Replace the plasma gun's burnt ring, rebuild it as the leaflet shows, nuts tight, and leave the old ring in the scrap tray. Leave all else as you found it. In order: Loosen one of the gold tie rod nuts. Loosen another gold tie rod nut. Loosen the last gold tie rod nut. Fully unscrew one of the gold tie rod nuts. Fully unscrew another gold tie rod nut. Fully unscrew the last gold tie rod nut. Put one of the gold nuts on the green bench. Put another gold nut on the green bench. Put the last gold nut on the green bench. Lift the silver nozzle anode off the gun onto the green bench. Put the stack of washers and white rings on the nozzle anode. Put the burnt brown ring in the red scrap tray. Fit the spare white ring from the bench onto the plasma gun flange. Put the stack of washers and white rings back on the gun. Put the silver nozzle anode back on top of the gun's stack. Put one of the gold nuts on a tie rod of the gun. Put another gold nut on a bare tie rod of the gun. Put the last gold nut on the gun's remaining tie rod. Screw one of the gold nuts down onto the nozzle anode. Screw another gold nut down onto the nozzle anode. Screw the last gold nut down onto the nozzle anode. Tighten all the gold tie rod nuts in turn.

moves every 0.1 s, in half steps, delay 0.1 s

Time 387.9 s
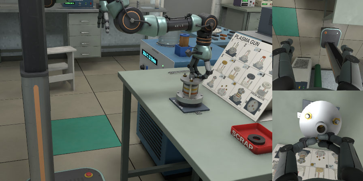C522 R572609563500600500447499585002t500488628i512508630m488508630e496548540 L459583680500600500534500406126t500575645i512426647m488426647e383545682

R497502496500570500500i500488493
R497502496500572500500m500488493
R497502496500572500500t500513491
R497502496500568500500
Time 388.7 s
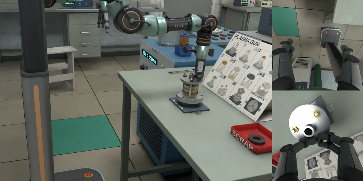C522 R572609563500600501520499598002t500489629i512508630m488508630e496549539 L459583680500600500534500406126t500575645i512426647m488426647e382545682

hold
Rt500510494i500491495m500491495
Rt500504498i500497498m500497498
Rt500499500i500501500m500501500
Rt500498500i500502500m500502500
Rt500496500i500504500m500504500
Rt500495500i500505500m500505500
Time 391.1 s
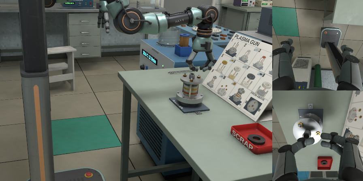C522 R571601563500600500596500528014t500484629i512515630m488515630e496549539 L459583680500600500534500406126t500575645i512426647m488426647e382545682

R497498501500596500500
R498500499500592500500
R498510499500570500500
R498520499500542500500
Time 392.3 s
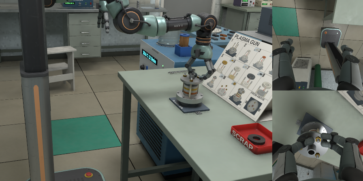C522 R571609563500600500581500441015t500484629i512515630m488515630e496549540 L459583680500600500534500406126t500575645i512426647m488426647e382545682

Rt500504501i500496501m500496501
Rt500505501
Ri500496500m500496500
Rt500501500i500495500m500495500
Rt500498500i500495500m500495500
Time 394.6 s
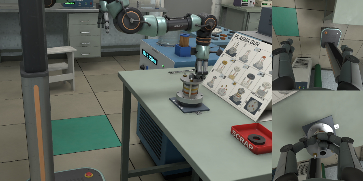C522 R572609563500600500503500400002t500488629i512507630m488508630e496549540 L459583680500600500534500406126t500575645i512426647m488426647e382545682

Rt500498500i500502500m500501500
Rt500497500i500503500m500503500
Rt500496500i500505500m500505500
Rt500495500i500508500m500507500
Rt500495501i500508501m500507501
Rt500495501i500508501m500507501
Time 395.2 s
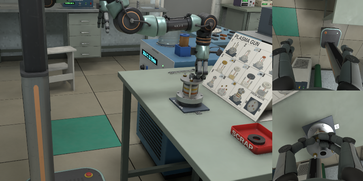C522 R572610563500600500503500400011t500484628i512512630m488512629e496549540 L459583680500600500534500406126t500575645i512426647m488426647e382545682

Ri500506501
Rt500497501m500504501
R496500498500488500500i500503501
R497498496500468500500t500502500i500501500m500501500
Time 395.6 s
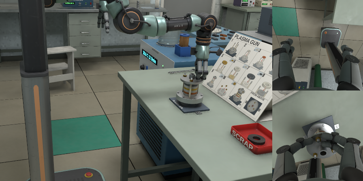C522 R572609563500600500504500400020t500481629i512518630m488517630e495549540 L459583680500600500534500406126t500575645i512426647m488426647e382545682

R497496496500442500500t500507498i500496499m500497499
R497494496500418500500t500511496i500492497m500493497
R496494498500404500500t500513493i500489495m500489495
R496498498500402500500t500509496i500492497m500492497
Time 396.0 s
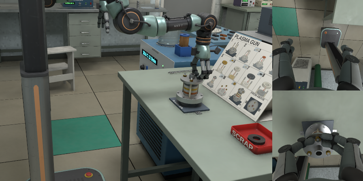C522 R572609563500600500549500413010t500487627i512514629m488514629e495549540 L459583680500600500534500406126t500575645i512426647m488426647e382545682

R498502495500412500500t500495503i500503503m500503503
R501504494500430500500t500492504i500506504m500506504
R500506496500452500500t500491504i500507505m500509505
R501504498500480500500t500497501
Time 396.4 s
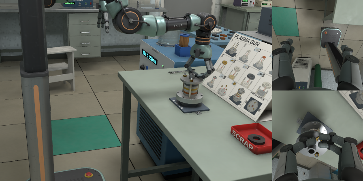C522 R571609563500600500590500456011t500485629i512514630m488513629e495549540 L459583680500600500534500406126t500575645i512426647m488426647e382545682

Rt500499501i500501501m500503501
hold
Ri500501501
Rt500505500i500495500m500496500
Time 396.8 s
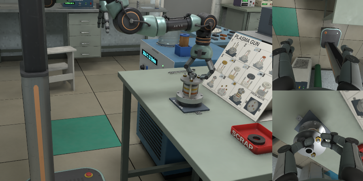C522 R571609563500600500592500460015t500483629i512515630m488516630e495549540 L459583680500600500534500406126t500575645i512426647m488426647e383545681

hold
Rm500495500
Rt500503500i500495500m500495500
Rt500498500i500495500
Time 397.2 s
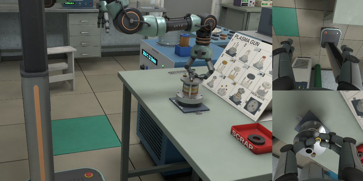C522 R571609563500600500592500460006t500488629i512510630m488511630e495549540 L459583680500600500534500406126t500575645i512426647m488426647e383545682

Rm500496500
Ri500501500m500496500
Rm500496500
Rt500503500i500499500m500499500
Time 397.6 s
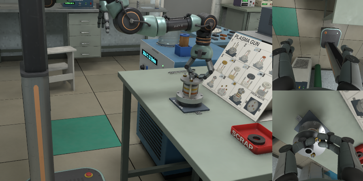C522 R572609563500600500592500460005t500486629i512508630m488507630e495549540 L459583680500600500534500406126t500575645i512426647m488426647e382545682

Rt500508496i500493497m500495497
Rt500513492i500489494m500491494
Rt500513491i500488493m500490493
R496502498500518500500t500514492i500487493m500489493
R496502498500548500500
R497502501502570501500
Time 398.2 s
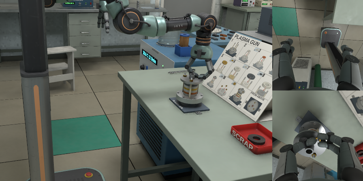C522 R572609563500600500584500446002t500488628i512507630m488507630e495549540 L459583680500600500534500406126t500575645i512426647m488426647e382545682

R497502501501576503500
R498502499499576502500
R498504499500580500500
R498504499500580500500
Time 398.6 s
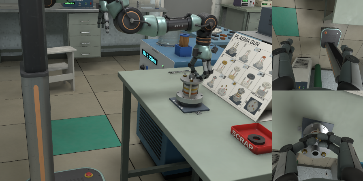C522 R572609563500600500543500410002t500488629i512507630m488508630e495549540 L459583680500600500534500406126t500575645i512426647m488426647e382545682

R498502499500578500500
R498504499500562500500
R498504499500532500500
R498504499i500491494m500485491
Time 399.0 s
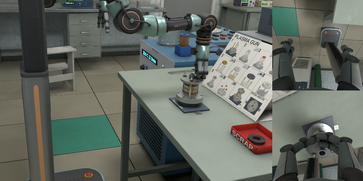C522 R572609564500600500504500400000t500489629i512501627m488508630e496549540 L459583680500600500534500406126t500575645i512426647m488426647e383545682

Rt500514491i500494497m500487493
hold
R498494490t500510493i500496498m500496499
R498476490t500503498i500504502m500504502
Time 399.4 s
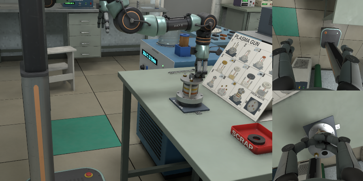C522 R572609565500600500504500400000t500492627i512499627m488500626e495549541 L459583681500600500534500406126t500575645i512426647m488426647e382545682

R498462490500498500500t500494501i500513503m500512503
R496456494500490500500t500490503m500513503
R492466498500466500500t500491503i500513503m500512503
R486484502500434500500t500495502i500507502
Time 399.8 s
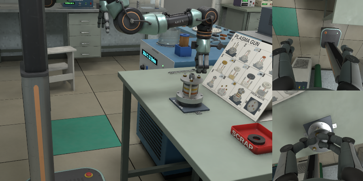C522 R571602563500600500515500401009t500485629i512511630m488512629e495549539 L459583680500600500534500406126t500575645i512426647m488426647e382545682

R481496502500410500500t500498500
R481500502500400500500
R481498502500396500500
R480498499499396502500
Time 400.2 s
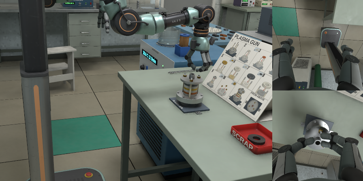C522 R568601564500600500570500428014t500484629i512515631m488515630e493550539 L459583680500600500534500406126t500575645i512426647m488426647e382545682

R480498499500394500500
R481498502502398501500
R481500502500398500500
R482500500500398500500
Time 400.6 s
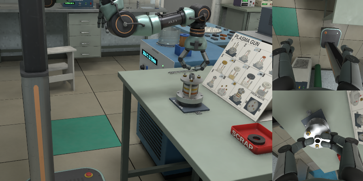C522 R564601564500600500600500499014t500484629i512515631m488515630e490552539 L459583680500600500534500406126t500575645i512426647m488426647e382545682

R480498499500398500500
R479498501500398500500
R481498502500394500500
R481498502500394500500
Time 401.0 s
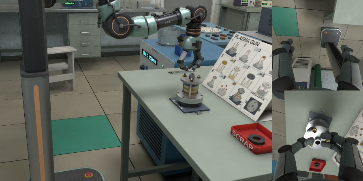C522 R560601565500600500565500576014t500484629i512515631m488515630e485553538 L459583680500600500534500406126t500575645i512426647m488426647e382545682

R484504501500412500500
R487512500500436500500
R491522500500462500500
R496534500
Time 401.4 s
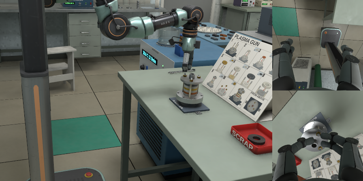C522 R557604565500600500521500598014t500484629i512515631m488515630e483554538 L459583680500600500534500406126t500575645i512426647m488426647e382545682

R498534499500496500500
R499524497
R499514497
hold
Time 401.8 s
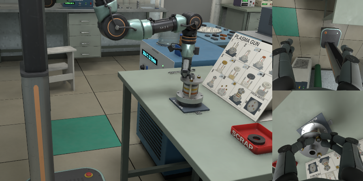C522 R557609565500600500519500598014t500484629i512515630m488515630e482555539 L459583680500600500534500406126t500575645i512426647m488426647e382545682

hold
hold
Rt500504501i500496501m500497501
Rt500505501m500496501
Ri500495500
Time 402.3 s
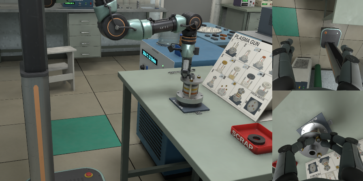C522 R557609565500600500519500598009t500486629i512512630m488513630e482555539 L459583680500600500534500406126t500575645i512426647m488426647e383545681

Rt500504500i500495500m500495500
Rt500498500i500495500m500495500
Rt500498500i500500501m500495500
Ri500501500m500495500
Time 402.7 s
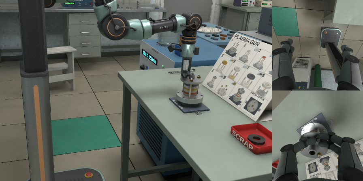C522 R557609565500600500519500598004t500488629i512509631m488509631e482555539 L459583680500600500534500406126t500575645i512426647m488426647e383545681

Rt500503499i500498499m500499499
Rt500509495i500494497m500496497
Rt500514491i500489494m500492494
R497502496500506500500t500514491i500488493m500490494
R497502496500530500500
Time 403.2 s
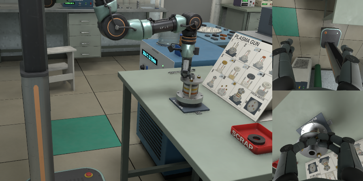C522 R557609565500600501520499598002t500489628i512509630m488507630e482555539 L459583680500600500534500406126t500575645i512426647m488426647e383545682

R497502496499556502500
R497502496499568502500
R496502498500572500500
R496502498500572500500
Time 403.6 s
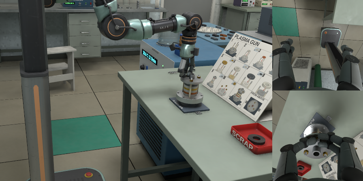C522 R557609565500600500561500580002t500489628i512509630m488507630e482555539 L459583680500600500534500406126t500575645i512426647m488426647e383545682

R496502498500568500500
R496502498499542502500
R497502496499518502500
hold
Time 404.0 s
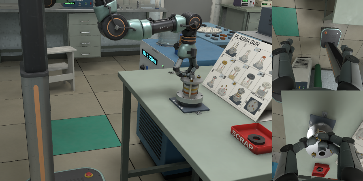C522 R557609565500600500583500556002t500489629i512508630m488508630e482555539 L459583680500600500534500406126t500575645i512426647m488426647e383545682

R497502496500502500500
Rt500510494i500491495m500491495
Rt500504498i500497498m500497498
Rt500499500i500501500m500501500
Rt500498500i500502500m500502500
Rt500496500i500504500m500504500
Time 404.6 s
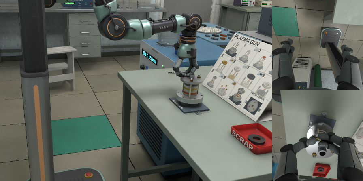C522 R557610565500600500583500556004t500488629i512509630m488508630e482555539 L459583680500600500534500406126t500575645i512426647m488426647e383545682

Rt500495500i500505500m500505500
Ri500505501m500505501
Rt500496500i500505501m500505501
hold
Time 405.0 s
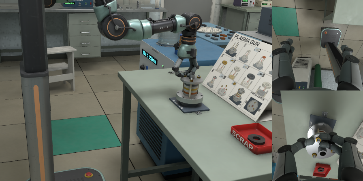C522 R557610565500600500583500556011t500484628i512512629m488512629e482555539 L459583680500600500534500406126t500575645i512426647m488426647e383545682

Rt500497500i500504501
R498500499500496500500t500500501m500503501
R499498497500480500500
R499496497500458500500i500502502m500502502
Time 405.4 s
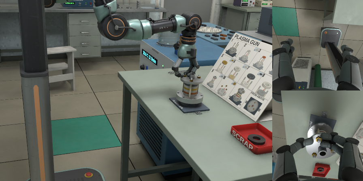C522 R557610565500600500581500558016t500482628i512515630m488514630e482555539 L459583680500600500534500406126t500575645i512426647m488426647e383545682

R501494498500432500500t500501500
R501492498500414500500t500502500i500500501m500499501
R499496497500406500500t500501500i500499500m500500499
R499502497500408500500m500500499
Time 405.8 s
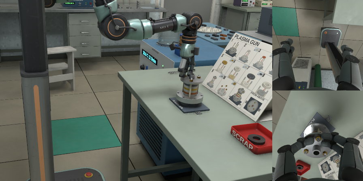C522 R557609565500600500532500595015t500484629i512517631m488515631e482555539 L459583680500600500534500406126t500575645i512426647m488426647e382545682

R498504499500424500500i500499499
R500504500500442500500
R498504499500470500500i500499500
hold
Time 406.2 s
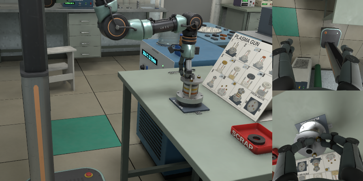C522 R558609565500600500489500599014t500484629i512515630m488515630e483554539 L459583680500600500534500406126t500575645i512426647m488426647e382545682

Rt500500501
Rm500501501
Rt500503501i500496501m500497501
Rt500504501m500496501
Rt500504500i500495500
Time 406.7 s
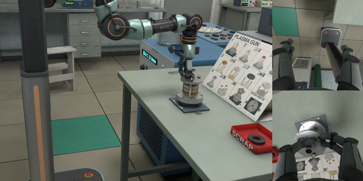C522 R558609565500600500489500599010t500486629i512512631m488513630e483554539 L459583680500600500534500406126t500575645i512426647m488426647e383545682

Rt500504500i500495500m500495500
Rt500503500i500495500m500495500
Rt500498500i500495500
Ri500495500m500495500
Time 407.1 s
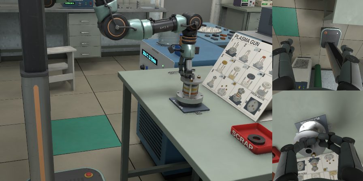C522 R557609565500600500489500599004t500488629i512509631m488509630e483554539 L459583680500600500534500406126t500575645i512426647m488426647e383545681

Rt500502499i500498499m500499499
Rt500509496i500495497m500495497
Rt500514492i500491494m500492494
R498502495500506500500t500515491i500489493m500489493
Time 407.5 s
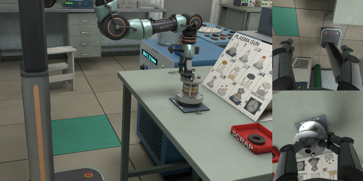C522 R557609565500600500489500599002t500489629i512508630m488508630e483554539 L459583680500600500534500406126t500575645i512426647m488426647e383545682

R498502495500532500500i500488493
R497502496500560500500m500488493
R497502496500576500500
R497504496500580500500
